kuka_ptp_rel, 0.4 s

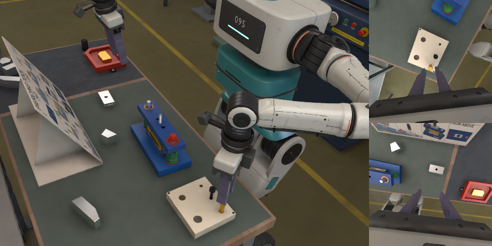R joints 123 42 -119 93 -58 92 44, 435 -240 1035, -21 0 -98, 0 -100 0, 61. L joints 109 69 -110 112 -84 86 -18, 410 346 946, 0 0 -100, -85 -53 0, 31. Torso joints 364. Base. Camera 830 757 1634, -43 -64 -64, -85 52 7

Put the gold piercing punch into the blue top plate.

R: PTP_REL {A1 -0.15, A2 -0.19, A3 0.02, A4 -0.05, A5 -0.01, A6 -0.15, A7 0.11}
L: PTP_REL {A1 -0.47, A2 0.19, A3 -0.19, A4 0.06, A5 -0.42, A6 -0.50, A7 -0.10}
